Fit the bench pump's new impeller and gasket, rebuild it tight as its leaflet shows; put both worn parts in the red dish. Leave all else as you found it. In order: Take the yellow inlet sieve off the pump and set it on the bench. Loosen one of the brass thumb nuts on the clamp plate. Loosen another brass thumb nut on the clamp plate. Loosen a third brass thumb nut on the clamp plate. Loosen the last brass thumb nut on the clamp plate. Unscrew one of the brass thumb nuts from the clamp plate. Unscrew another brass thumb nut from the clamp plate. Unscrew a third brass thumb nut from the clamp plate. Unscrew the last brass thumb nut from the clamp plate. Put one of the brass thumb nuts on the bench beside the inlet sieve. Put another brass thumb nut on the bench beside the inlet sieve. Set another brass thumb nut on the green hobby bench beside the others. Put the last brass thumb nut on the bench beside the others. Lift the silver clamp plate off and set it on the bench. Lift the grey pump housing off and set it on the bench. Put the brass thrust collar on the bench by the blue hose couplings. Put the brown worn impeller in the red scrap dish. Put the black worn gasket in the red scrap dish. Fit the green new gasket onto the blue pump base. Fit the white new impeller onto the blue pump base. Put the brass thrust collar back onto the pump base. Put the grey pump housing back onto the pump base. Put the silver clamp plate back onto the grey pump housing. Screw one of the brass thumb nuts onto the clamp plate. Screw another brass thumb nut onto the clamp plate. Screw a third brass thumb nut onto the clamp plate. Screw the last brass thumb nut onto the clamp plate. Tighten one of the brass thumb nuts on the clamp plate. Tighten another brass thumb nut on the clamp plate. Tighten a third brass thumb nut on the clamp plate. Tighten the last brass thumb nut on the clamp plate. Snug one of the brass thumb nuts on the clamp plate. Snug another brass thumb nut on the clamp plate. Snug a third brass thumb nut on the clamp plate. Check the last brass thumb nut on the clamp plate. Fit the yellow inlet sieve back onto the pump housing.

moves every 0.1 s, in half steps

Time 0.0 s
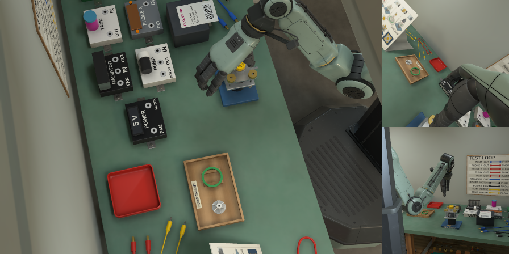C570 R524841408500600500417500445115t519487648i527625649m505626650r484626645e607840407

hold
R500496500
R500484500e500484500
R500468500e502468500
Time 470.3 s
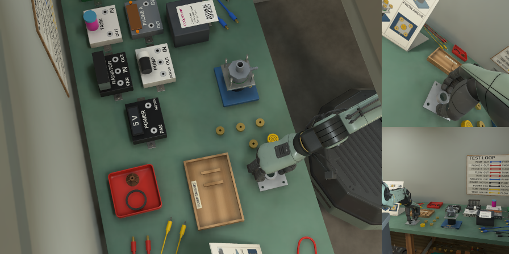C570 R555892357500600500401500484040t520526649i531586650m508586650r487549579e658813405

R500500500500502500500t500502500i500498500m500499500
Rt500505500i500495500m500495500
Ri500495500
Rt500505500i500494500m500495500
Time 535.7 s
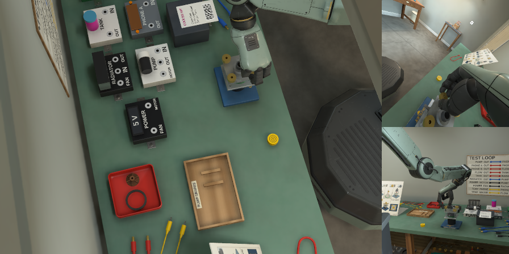C570 R542860422500600500532500405015t519539648i531573650m508572650r486551568e610790429

hold
hold
hold
R500502500
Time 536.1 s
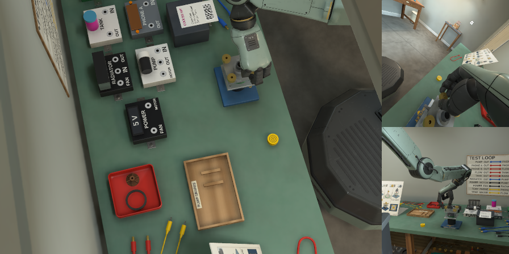C570 R542860422500600500532500405015t519539648i531573650m508572650r486551568e610790429

R500504500
R500504500
R500504500
R500506500
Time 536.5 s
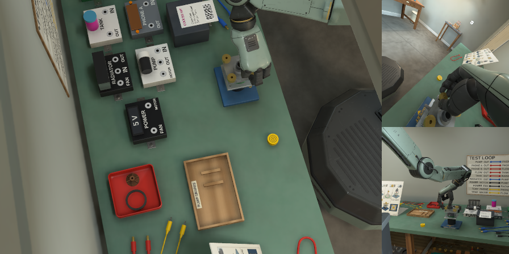C570 R542861422500600500532500405015t519539648i531573650m508572650r486551568e609790429

R500506500
R500506500
R500504500
R500504500
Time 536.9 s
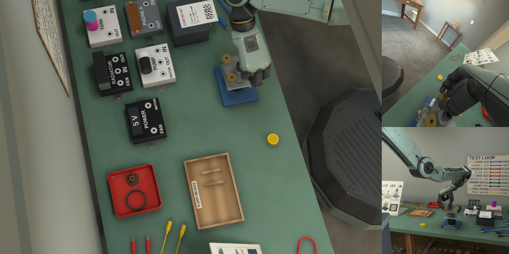C570 R542862422500600500532500405015t519539648i531573650m508572650r486551568e609790429

R502504500
hold
R500502500
hold
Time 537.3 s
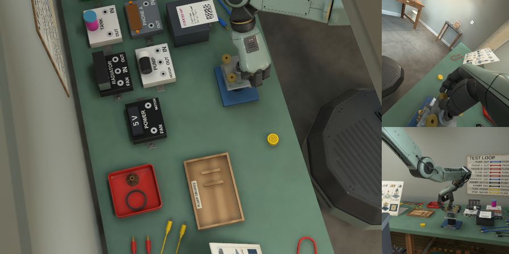C570 R542863422500600500532500405015t519539648i531573650m508572650r486551568e609790429

hold
hold
hold
R502502500
R500502500500502500500
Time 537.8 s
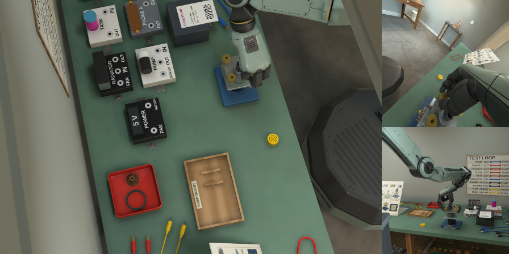C570 R542863422500600500532500405015t519539648i531573650m508572650r486551568e609790429

R500502500500518500500
R500500500500534500500
R500500500500546502500
R500500500500554502500
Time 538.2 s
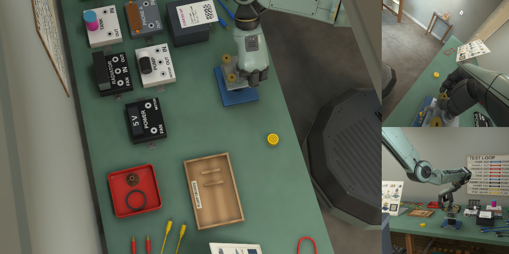C570 R542864422500600500510500400015t518539648i531573650m508572650r486551568e616795429

R500500500500556500500
R500500498500554500500
R500500498500554500500
R500500500500556502500
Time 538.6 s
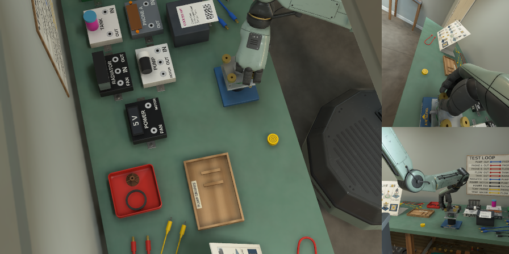C570 R542863422501600500467500405015t518539649i531572650m508572650r486551568e629803427

R500500500502556502500
R500500498502554500500
R500502498500554502500
R500500500500554502500
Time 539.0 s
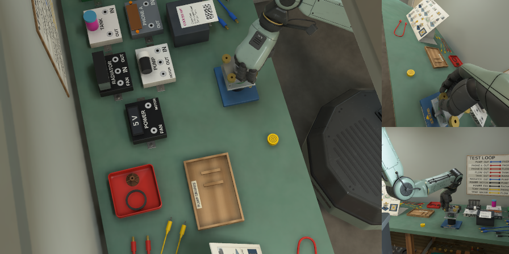C570 R542864422500600500431500428015t518539649i531572650m508572649r486551568e642809423

R500500500500548500500
R500502498500540500500t503512497
R500500500502524502500
R500500500
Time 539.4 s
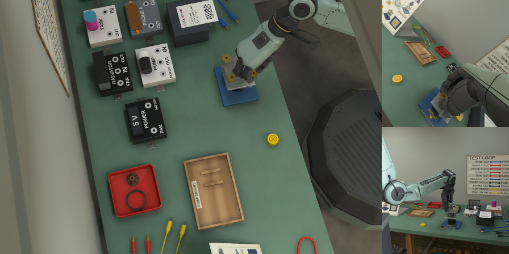C570 R543863422500600500413500451015t519539649i531572650m508572649r486551568e650812419

R500500500500500500500
hold
Rt501509497i499495498m500496498
Rt500503499i500498499m500499499
Rt500499500i500501500m500501500
hold
Rt500499500i500501500m500501500
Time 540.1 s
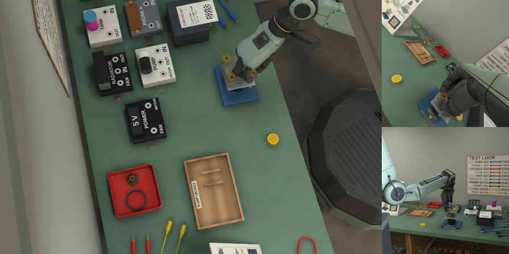C570 R542863422500600500413500451018t519537649i531574650m508573649r486551568e650812419

Ri500501500m500501500
Rt500497500i500503500m500503500
Rt500494500i499508500m500507500r500499503
Rt501495500i499507500r500498507
Ri500504500r500497508
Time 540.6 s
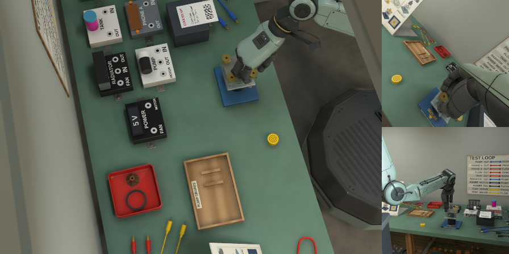C570 R542863422500600500413500451030t519531649i531581650m508580649r486550572e650812419

Rr500498508
Ri500499500
Rr500500503
Rr500500502
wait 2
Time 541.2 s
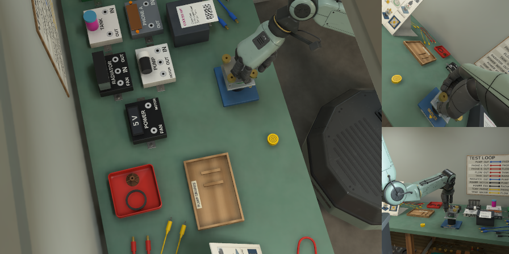C570 R543863422500600500413500451031t520531649i531581650m508581650r486548580e650812419

R501482492505514490500t500497500i500504500m500504500
R499462486508530483500t500493500i500507500m500507500
R495454484508540475500t500490500i500510500m500510500
R495458484509546469500t500489500i500511500m500511500
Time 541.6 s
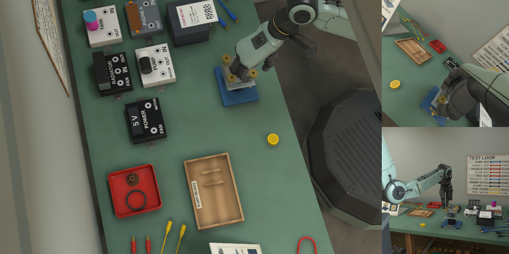C570 R543857420512599503406513469043t519525649i531587650m508587650r486548580e646811418

R495464484509550463500t500489500i500511500m500511500
R499474488504558454500t500489500i500511500m500511500
R503482494500564454500t500489500i500511500m500511500
R510488501495564461500t500492500
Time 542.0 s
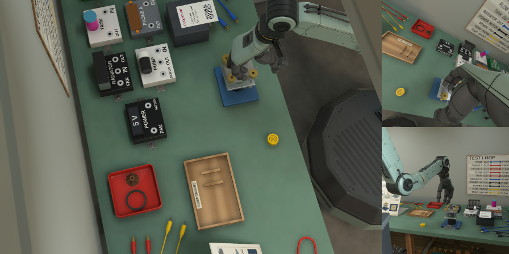C570 R545851417543590494411543512071t519511649i531601650m508602650r486548580e631805416

R516492503494564473500
R518494504495566488500
R514500499498564496500
R504506496500564498500
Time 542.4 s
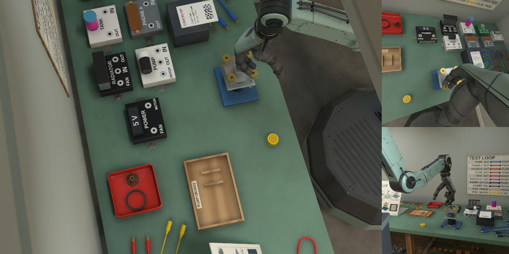C570 R548850416545584470430554546079t519507649i531605650m508605650r486548580e630805417

R495508493500560500500
R492512495500546500500
R494510497500530500500
R496504498500514500500
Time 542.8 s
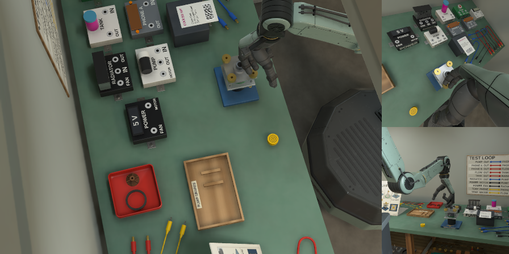C570 R546852415529584454455555571079t519507649i531605650m508605650r486548580e631805416

hold
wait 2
R500500500
hold
hold
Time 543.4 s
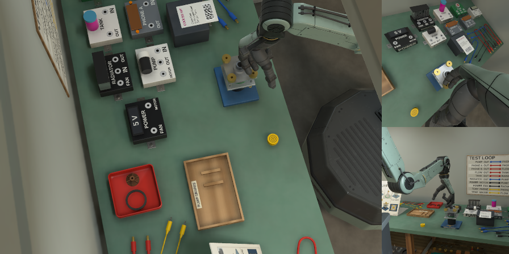C570 R546852415528584453456555571079t519507649i531605650m508605650r486548580e631805416

R500514500
R500526498500506500500
R494520497500532500500
R490512495500560498500
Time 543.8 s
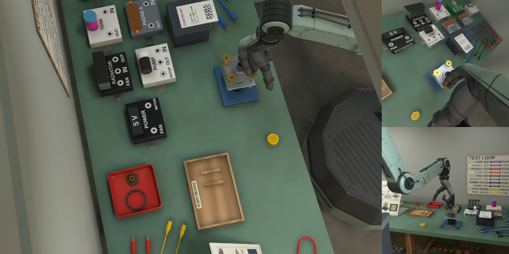C570 R545854415522584451464554576077t519507649i530601650m508605649r486548580e631805416

R488510495500572498500i501505500
R488510497498574498500i501506500
R488508499498574498500i501507500
R488510501498574498500i501508499m500502501
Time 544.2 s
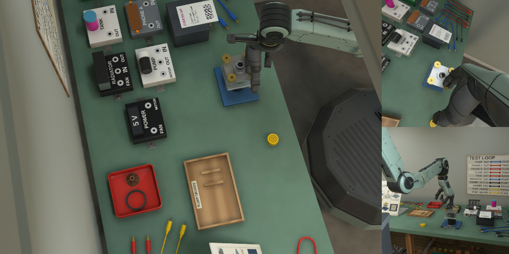C570 R540855414493585447510553584077t519507649i530601650m508605649r486548580e630805415

R488510503498574500500i501509499
R488508505496574500500i501510499
R489508507496576500500i501510500
R489510509498576500500i501510500m500502501
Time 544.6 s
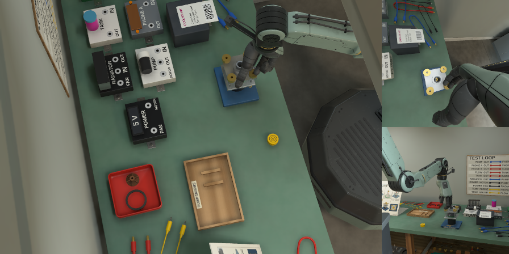C570 R536854416465584459553554565078t519507649i531603650m508605650r486548580e628804414

R491510511498578500500i501510500
R495510514498578500500i501510499m500502501
R497512514496576500500i501511499
R497504510496554500500
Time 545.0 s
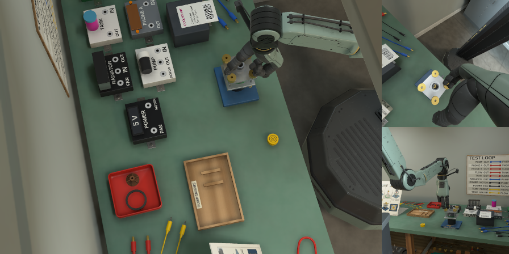C570 R534854420448584486581554525079t519507649i531604650m508606650r486548580e625802414

R500492504
R502490500i501510499
R502494500500502502500i500506500m500499500
Ri499495501m500499499
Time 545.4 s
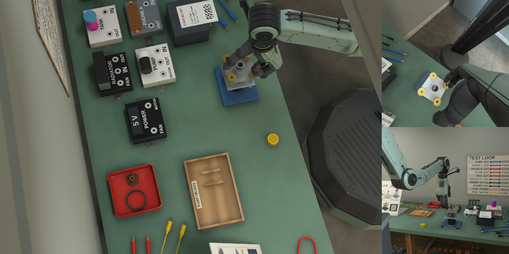C570 R534853421447584490583554516085t519507649i532615649m508607651r486548580e625802414

R500500500i499492501
Ri499492501
Ri500496500
R500500498500490500500
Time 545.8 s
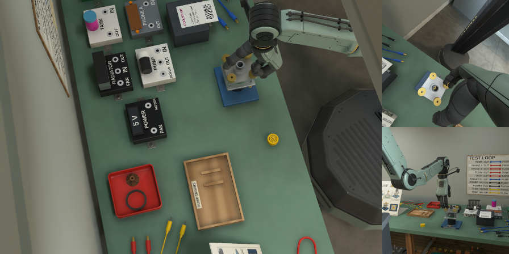C570 R534853421447584490582554516081t519507649i531607650m508606650r486548580e625802414

R503500492500460500500
R505502486500434500500
R505504486500426500500
R507502487500424500500
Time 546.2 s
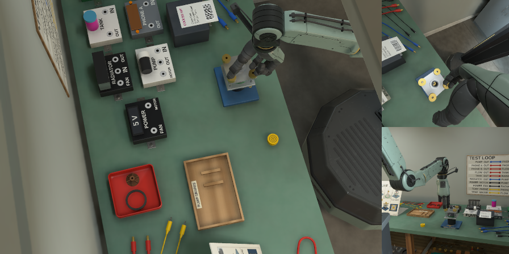C570 R535853418453584472572554544080t519507649i531606650m508606650r486548580e627803414

R509500489500424500500
R511500489500424500500
R513500491500426500500
R513500493500428500500
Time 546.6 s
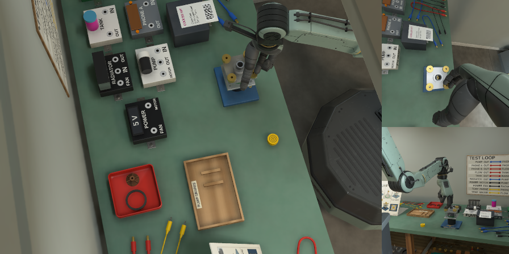C570 R539853415481584449530554579080t519507649i531606650m508606650r486548580e629804415

R513500493500426500500
R514500497500426500500
R516500499500428500500
R516500501500428500500
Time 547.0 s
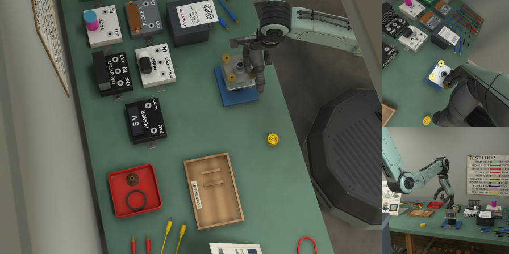C570 R542853414508584446489554583080t519507649i531606650m508606650r486548580e631805415

R514500503500426500500
R514500505500426500500
R513500507498428500500
R511500509498426500500
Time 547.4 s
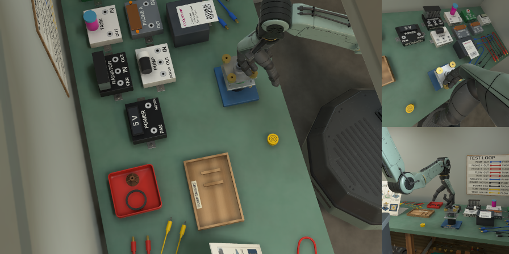C570 R547853416538584461441555560080t519507649i531606650m508606650r486548580e631805416

R509500511500424500500
R509500511500426500500
R507498513500426500500
R505498514500424500500
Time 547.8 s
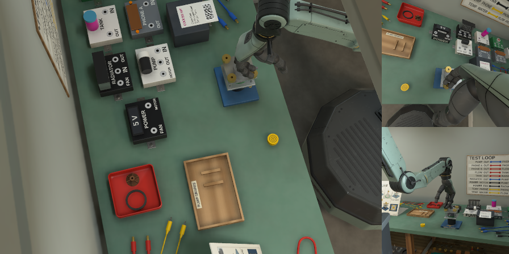C570 R550853419554584489418555517080t519507649i531606650m508606650r486548580e629804417

R505500516500424500500
R501500516500424500500
R499500514500422500500
R497500514500422500500
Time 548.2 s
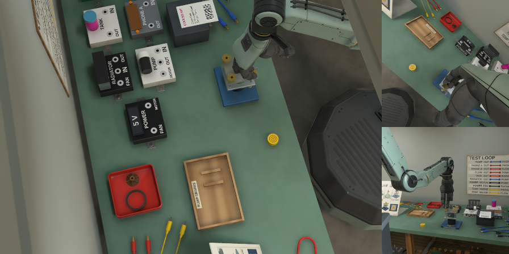C570 R550853424550584522423555468080t519507649i531606650m508606650r486548580e627803418

R493500513500422500500
R491498513498422500500
R491500511498422500500
R489500509500422500500
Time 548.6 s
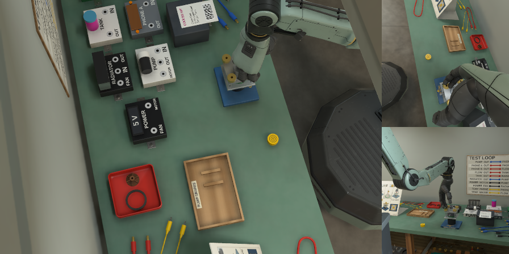C570 R547853428529584546455554429080t519507649i531606650m508606650r486548580e624802418

R485500507500422500500
R485500507500422500500
R486500505500422500500
R484500501500422500500
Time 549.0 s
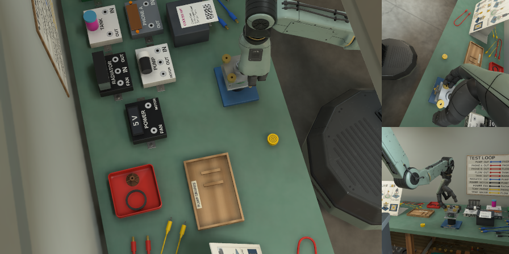C570 R543853430497584554504554416080t519507649i531606650m508606650r486548580e623801417

R484500499500422500500
R486500497502422498500
R486498495502422500500
R487498491500422500500
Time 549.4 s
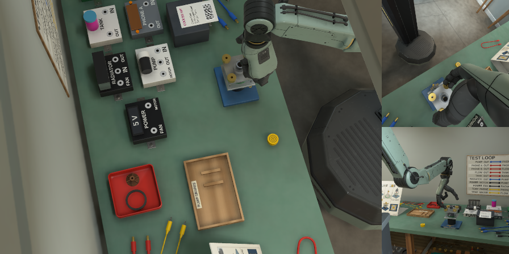C570 R538853429466584543551555434080t519507649i531606650m508606650r486548580e622801416

R489500489500422498500
R489500489500422500500
R493506491500440500500
R496514496500472500500
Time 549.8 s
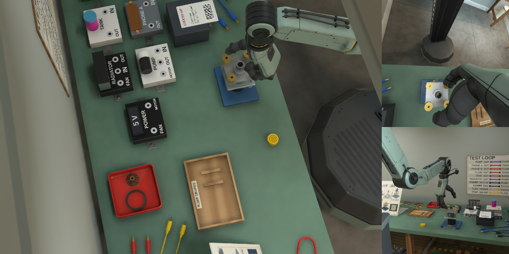C570 R535854426449584519579554471080t519507649i531606650m508606650r486548580e623801415

R502514502500512500500
R503512508500552500500
R505510511500574500500
R507510511502580502500i500505500m500500501
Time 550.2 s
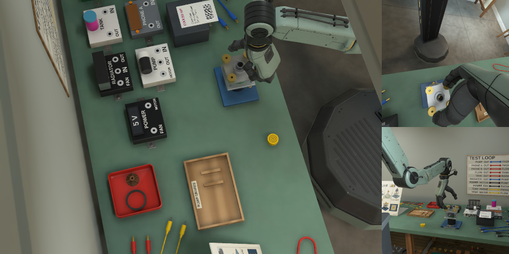C570 R537855427458584533567554449078t519507649i531602650m508605649r486548580e622800416

R511510509502582502500i500506500
R511510509502582502500i500507500
R511510507502582502500i500508500m500502501
R514510505502582502500i500508500
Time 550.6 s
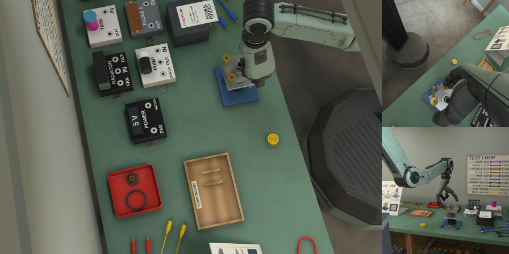C570 R540855429481584550532554422077t519507649i531602650m508605650r486548580e621800417

R514510503502582502500i500509500
R514510499502582502500i500510500
R514510497504580500500
R514510495504580500500i500511499m500502500
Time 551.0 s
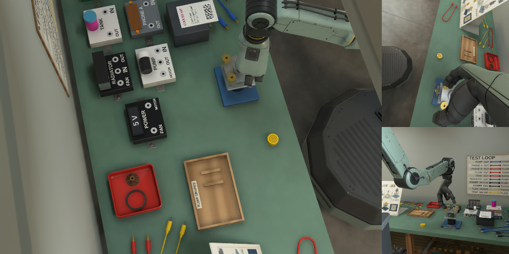C570 R545854429517584551475554419078t519507649i531602651m508605650r486548580e623801418

R513512493502582500500i500511499
R511512491502582500500i500512499
R511510489504582498500i500513499
R509510487504582498500m500502501
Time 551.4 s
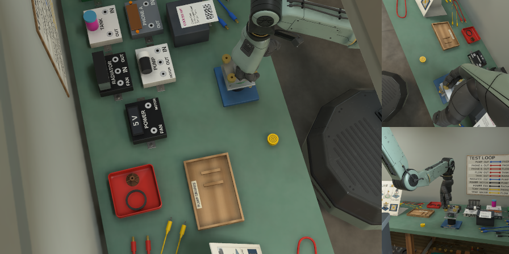C570 R549854426543584532433554448079t519507649i531603650m508606650r486548580e626802418

R505512484502582498500i500513498
R503512484502582498500i500514498
R501512486502580498500
R499510484502578498500i500514499m500503500
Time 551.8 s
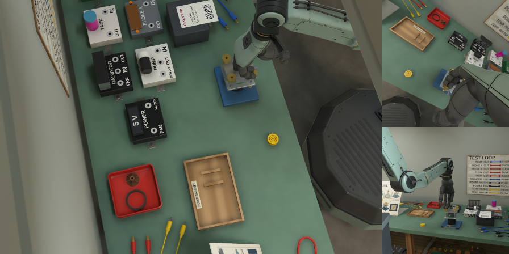C570 R550854422553585502415553496078t519507649i530604650m508605650r486548580e629804418

R497510484502578496500
R493512485500578496500i501514499
R491512487500578496500
R491512489500578496500
